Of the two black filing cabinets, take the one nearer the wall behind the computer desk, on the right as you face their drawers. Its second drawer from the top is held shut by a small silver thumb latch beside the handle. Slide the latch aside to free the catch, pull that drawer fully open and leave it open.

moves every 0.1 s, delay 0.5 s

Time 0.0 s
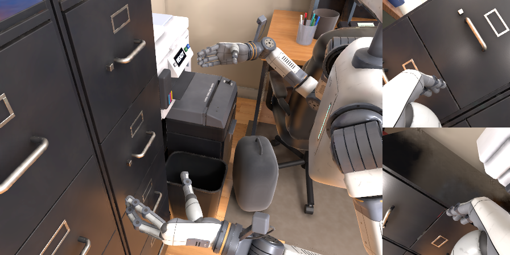C540 R519611471455492411411504545096t515488623i521606624m504606625r487607622l472604602e611647465 L483615343448483583585500553096t515512623i521394624m504394625r487393622l472396602e592645311

hold
Lt507496501i500497499m500499500
Lt537474501i501491496m500491499r500496499
Lt558443487i503475486m500478495r499487495l497496497
Lt551418467i505469479m500461482r497472485l494491493
Lt512411453i505470475m500464479r496469480l490484486
Lt487437463i503485485m501480487r496478484l491484485
Lt479467480i501496496m501493493r498491492l494492492
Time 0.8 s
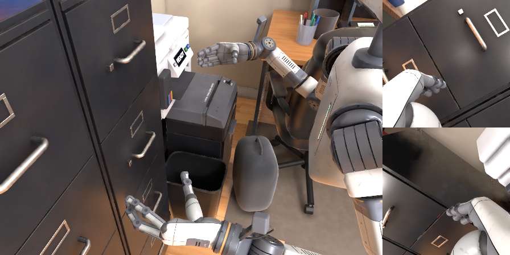C540 R519611471455492411411504545096t515488623i521606624m504606625r487607622l472604602e611647465 L483615343448483583585500553096t516511623i521394624m504394625r487393622l472396602e592645311

Lt487490496i501498498m500501501l497497497
Lt493502505i501507506m500530517r500513510l499501500
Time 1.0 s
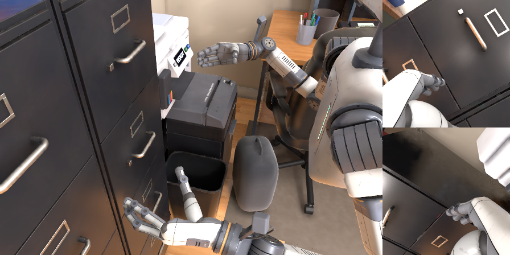C540 R519611471455492411411504545096t515488623i521606624m504606625r487607622l472604602e611647465 L483615343448483583585500553090t551490624i522386621m504384624r487388620l471395602e592645311

Lt491510513i502519515m500585512r503561520l502525513
Lt484517516i502528519m501605470r506598491l512567505
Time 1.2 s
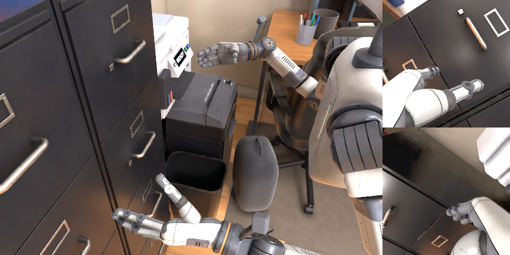C540 R519611471455492411411504545096t515488623i521606624m504606625r487607622l472604602e611647465 L483615343448483583585500553057t580432595i526363605m504356611r485367609l467389598e592645311

Lt478518513i502520513m501576442r507587450l516578472
Lt483512506i500513507m501528448r504544439l511552452
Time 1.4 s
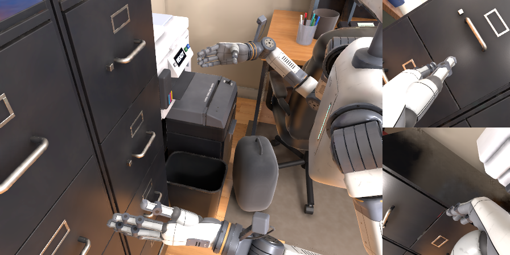C540 R519611471455492411411504545096t515488623i521606624m504606625r487607622l472604602e611647465 L483615343448483583585500553032t564402577i526360601m505350606r483358601l462381591e592645311

Lt489505502i500506502l506515460
Lt497503499m500499493r500499488l503500485
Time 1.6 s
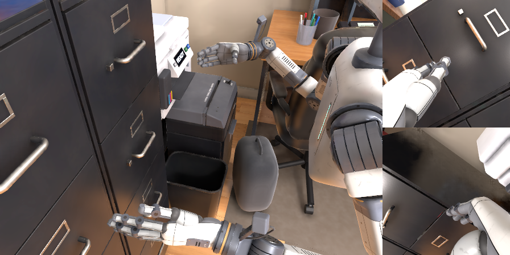C540 R519611471455492411411504545096t515488623i521606624m504606625r487607622l472604602e611647465 L483615343448483583585500553027t558400578i527360602m504356611r483360603l461382591e592645311

Lt499503500i500501500l501499495
R500498500 L500498500l501500496
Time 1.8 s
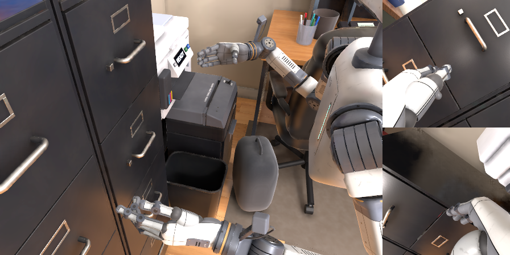C540 R519611471455492411411504545096t515488623i521606624m504606625r487607622l472604602e611647465 L483615343448483583585500553000t551408589i528377615m505432617r487418620l467411606e592645311

R500493500e500493500 L500493500l500500498e500493500
R500487500e500486500 L500487500l500500499e500486500
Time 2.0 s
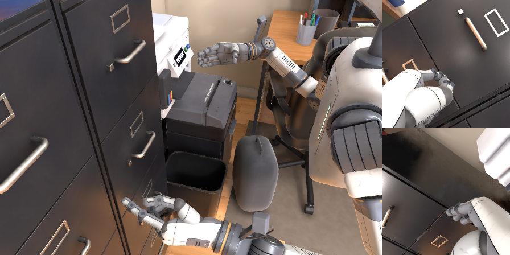C540 R519611471455492411411504545096t515488623i521606624m504606625r487607622l472604602e611647465 L483615343448483583585500553000t536418595i529387620m505460571r490463571l475463573e592645311

R500482500e500481500 L500481500l500500499e500481500
R500477500e500479501 L500476500e499480500
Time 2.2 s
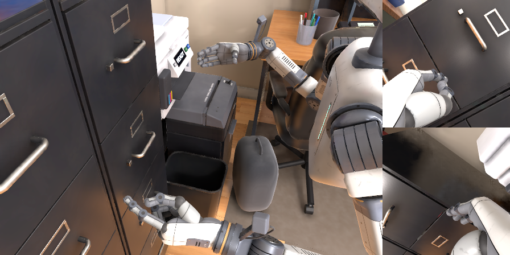C540 R519611471455492411411504545096t515488623i521606624m504606625r487607622l472604602e611647465 L483615343448483583585500553000t533419595i529390621m506460565r490462560l477463558e592645311

R500475500e499478502 L500475500e498480500
R500476500e500479502 L500476500e499480500
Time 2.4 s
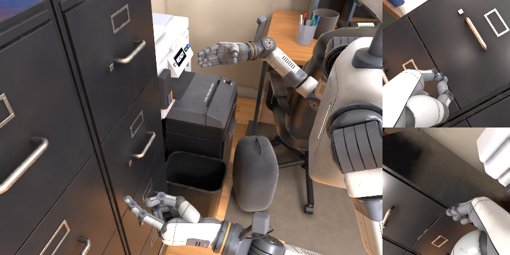C540 R519611471455492411411504545096t515488623i521606624m504606625r487607622l472604602e611647465 L483615343448483583585500553000t533422594i529390621m505460564r490462559l478462556e592645311

R500478500e500479501 L500478501e499480500
R500481500e500480499 L500481501e500480500
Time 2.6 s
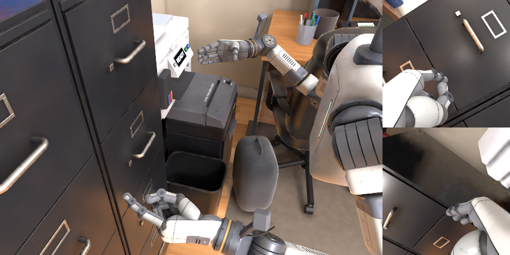C540 R519608471455492411411503545096t515488623i521606624m504606625r487607622l472604602e611644465 L483612342448483583585500553000t533422595i529390621m505459564r490462559l478463555e592642311

R500482500e500481499 L500482500e500480500
R500481500e500481499 L500481500e500480500
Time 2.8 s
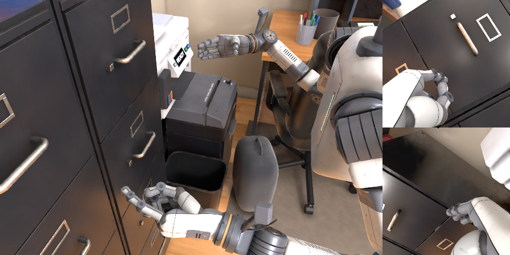C540 R519603471455492411411504545096t515488623i521606624m504606625r487607622l472604602e611639466 L483607342448483583585500553000t533422595i529390621m505459564r490462559l478462555e592638311

R500480500e500480500 L500480500e500480500
R500480500e500480500 L500480500e500480500
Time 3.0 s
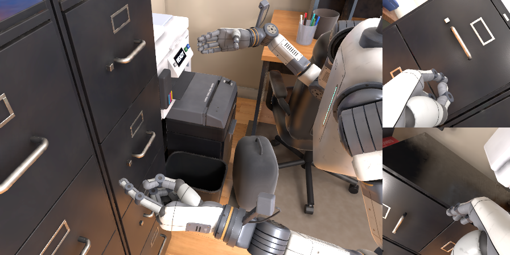C540 R519599471455492411411504545096t515488623i521606624m504606625r487607622l472604602e610635466 L483603342448483583585500553000t533422595i529390621m505459564r490462559l478463554e592634311

R500480500e500480500 L500480500e500480500
R500481500e500480499 L500481500e500480500
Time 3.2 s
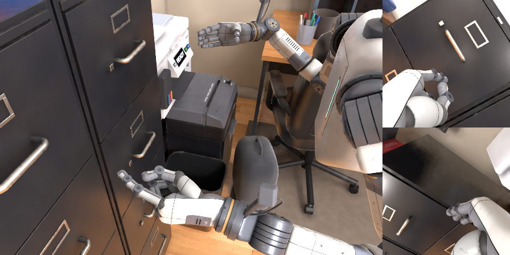C540 R519593471455492411411503545096t515488623i521606624m504606625r487607622l472604602e610630466 L483597343448483584585500553000t533422595i529390621m505459564r490462559l478463554e592629311

R500481500e500480499 L500480500e500480500
R500481500e500480499 L500481500e500480500
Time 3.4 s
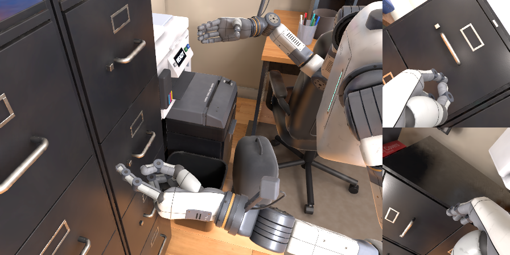C540 R519589471455492411411504545096t515488623i521606624m504606625r487607622l472604602e610626466 L483593342448483583585500553000t533422595i529390621m505459564r490462559l478463554e592625311

R500484500e501481498 L500484500e501479500
R500491500e501486497 L500491500e502483500
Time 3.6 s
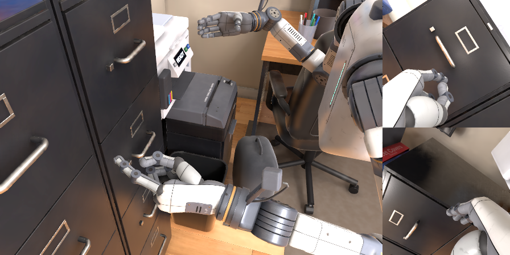C540 R519584471455492411411503545096t515488623i521606624m504606625r487607622l472604602e610621466 L483589343448483583585500553000t533422595i529390621m505459564r490462559l478463554e592620311

hold
hold
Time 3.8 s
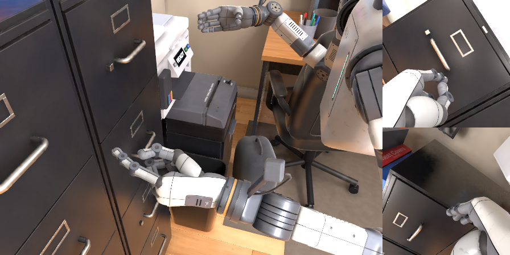C540 R519580471455492411411503545096t515488623i521606624m504606625r487607622l472604602e610617466 L483584343448483584585500553000t533422595i529390621m505459564r490462559l478463554e592616311

R500499500
hold
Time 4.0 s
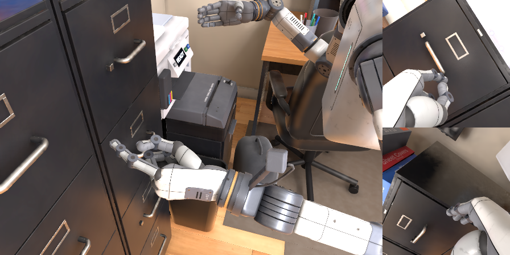C540 R519575471455492411411503545096t515488623i521606624m504606625r487607622l472604602e610613466 L483580343448483584585500553000t533422595i529390621m505459564r490462559l478463554e592612311

L500499500
Re503497503
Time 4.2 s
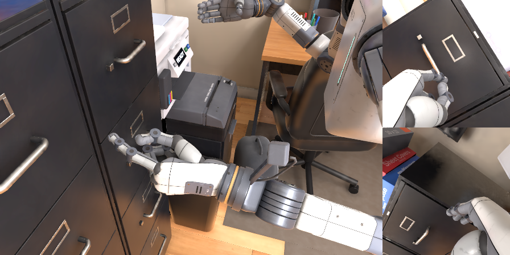C540 R519573471455492411411503545096t515488623i521606624m504606625r487607622l472604602e611609465 L483577343448483584585500553000t533422595i529390621m505459564r490462559l478463554e592607311

Re514489511
Re522481518
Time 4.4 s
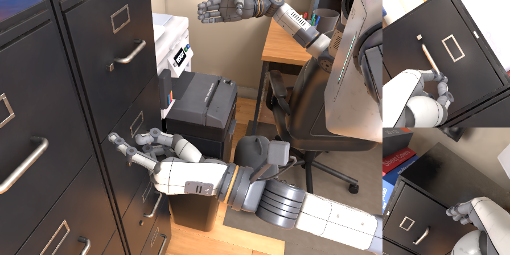C540 R519573471455492411411504545096t515488623i521606624m504606625r487607622l472604602e611609465 L483578343448483584585500553000t533422595i529390621m505459564r490462559l478463554e592607311

Re524477521
R501500500e522476520
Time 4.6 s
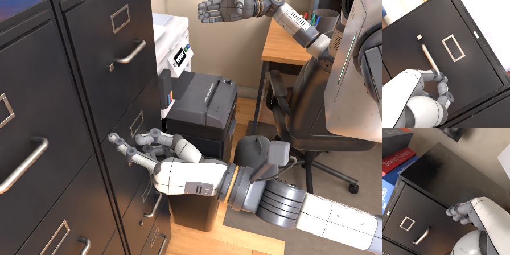C540 R519573471455492411411504545096t515488623i521606624m504606625r487607622l472604602e611609465 L483578343448483583585500553000t533422595i529390621m505459564r490462559l478463554e592607311

Re518475519
Re515474518
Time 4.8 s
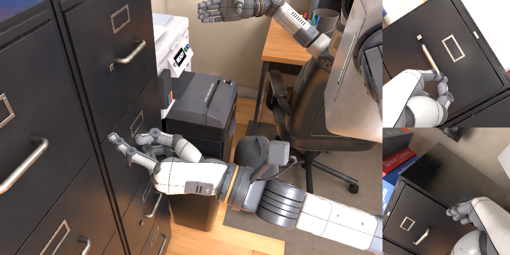C540 R519573471455492411411503545096t515488623i521606624m504606625r487607622l472604602e611609466 L483577343448483583585500553000t533422595i529390621m505459564r490462559l478463554e592607312

Re512474517
Re510474515
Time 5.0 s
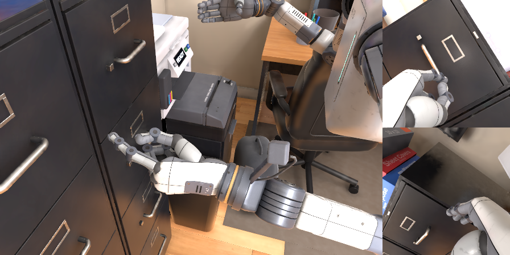C540 R519573471455492411411503545096t515488623i521606624m504606625r487607622l472604602e616605470 L483577343448483583585500553000t533422595i529390621m505459564r490462559l478463554e592607311

R498503498501501501500t500511501i500489501m500488500r500488500l500491504e505484509 L499503502499500500500
R494508493504502502500e500499501 L498508505497500499500
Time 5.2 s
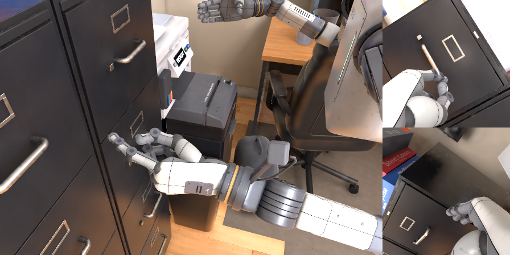C540 R519573471455492411411503545096t515488623i521606624m504606625r487607622l472604602e621599474 L483578343448483583585500553000t533422595i529390621m505459564r490462559l478463554e592607311

R490513487508503502500t500513501i500487501m500488500r500489500l500493504e497507497 L496514509494501499500
R486517482511505503500t500512500i500489500m500488500r500489500l501493503e495509496 L495520513491501499500
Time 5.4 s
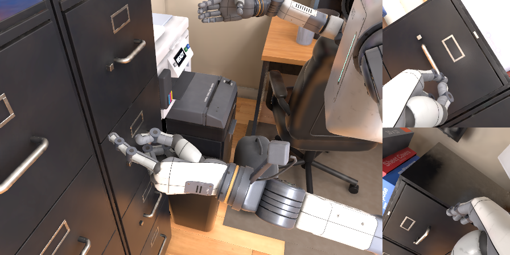C540 R519573471455492411411503545096t515488623i521606624m504606625r487607622l472604602e624594478 L483577343448483583585500553000t533422595i529390621m505459564r490462559l478463554e592607311

R483521478513506504500t500512500i500489500m500488500r500488500l501482503 L494524515490501499500
R481525476515507504500t500512500i500490500m500488500r500489500l501482502 L493527517489501499500
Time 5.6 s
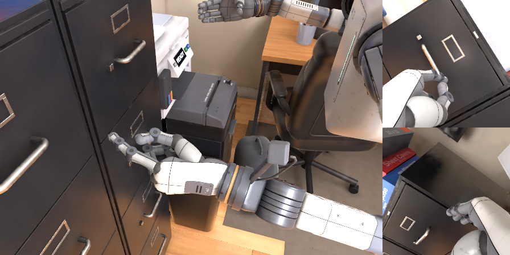C540 R519573471455492411411503545096t515488623i521606624m504606625r487607622l472604602e626588481 L483577343448483584585500553000t533422595i529390621m505459564r490462559l478463554e592607311

R481526475517507504500t500511500i500489500m500488500r500488500l500486500 L493528518488502499500
R481526475517507504500t500510500i500489500m500489500r500489500l500496500 L494529517487502499500
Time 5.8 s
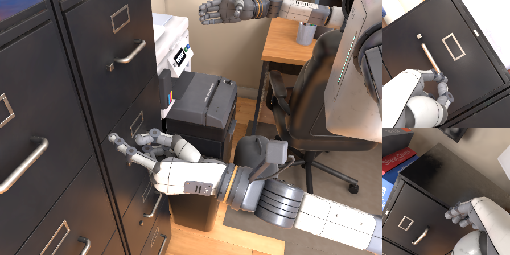C540 R518575470454494412411501546085t515496624i521596626m504597625r488597622l472597606e626587482 L482579344448485584585501553000t533422595i529390621m505459564r490462559l478463554e592608312

R481527475517507503500t500508500i500495500m500495500r500495500l500498500 L494530517487502499500
R481527476517507502500t500502500i500496500m500496500r500496500 L494530518488503499500
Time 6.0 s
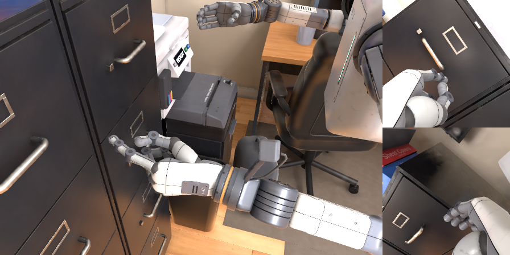C540 R515579466451500413413495549073t515502625i521590626m504592625r488592622l472595607e625589481 L481583346448491585585504552000t533422595i529390621m505459564r490462559l478463554e591608312

R481526476517506502500t500499500m500499500l500499500e476490517 L494529518488503499500
R482526477516505502500t500504499i500495499m500497499e471490516 L495529516488503499500
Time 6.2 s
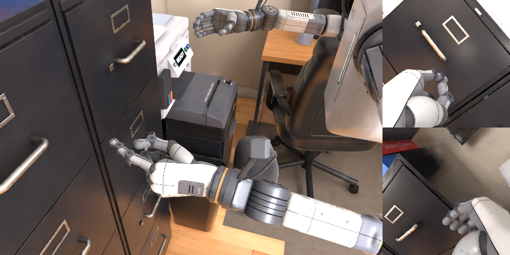C540 R511585461446508416416487553058t515510624i521583626m504583625r488584622l473580609e623592480 L480590350449498586586507551000t533422595i529390621m505459564r490462559l478463554e590609312

R483528478517506501500t500503499i500497499m500499499e470496510 L496529516487503499500
R484529478518506501500t501510498i500495499m500497499e471504501 L496530516487503499500
